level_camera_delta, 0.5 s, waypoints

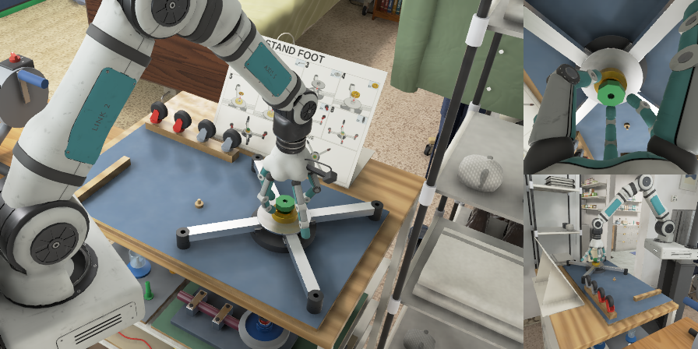R 92 809 927, 1 100 0, -100 1 0, 55, tips 0 -36 147, 113 -37 129, 21 29 146, -21 29 147, -113 -37 129. Base. Camera 908, 3 62 78, 100 -5 0

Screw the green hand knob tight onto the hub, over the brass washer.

R500500500500443500471t500510500i500500500m494492500r506492500l501501501 B500500500
